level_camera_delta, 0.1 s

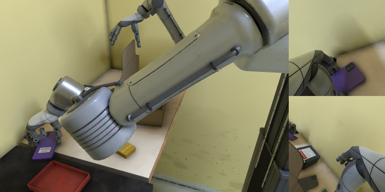R -89 303 1022, -13 99 -5, -99 -13 -2, 104, tips 9 -10 133, 25 112 135, 7 113 135, -11 113 131. L -352 528 610, -2 100 -1, 99 2 11, 58, tips 12 -12 134, 26 -86 136, 6 -87 135, -11 -47 60. Base. Camera 544, -1 50 87, 100 1 0

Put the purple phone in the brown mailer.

R500500500r500500500 L498501491501515499485t499488499i500506500m500506499r500500500 B500500500
